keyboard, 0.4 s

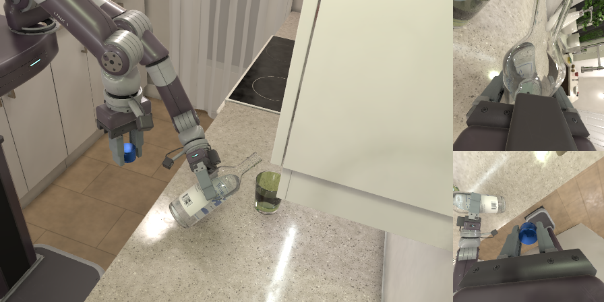R -157 540 657, -1 100 1, -69 0 -72, 33. L 38 750 764, 42 50 -76, -31 -71 -63, 83. Camera 857, 6 62 79, 100 -9 0

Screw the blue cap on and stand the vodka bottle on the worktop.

R> x33 L> a36 r16 s31 i4 e3 l15 x10
